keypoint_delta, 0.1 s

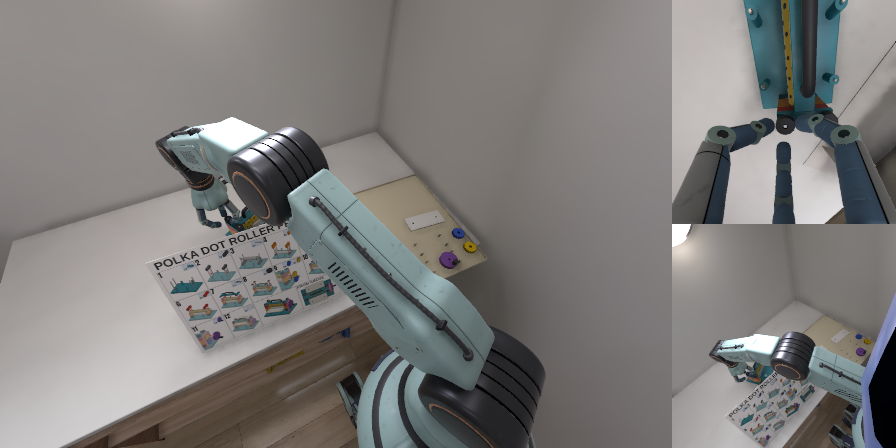R -329 610 456, 0 100 0, 32 0 -95, 28, tips 0 -21 147, 21 11 147, -18 10 146. Base. Head -26 54. Camera 732, 0 81 58, 100 0 0

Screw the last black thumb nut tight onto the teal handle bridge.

R511500495501500496499500504t500500500i496500499m500501500 B500500500
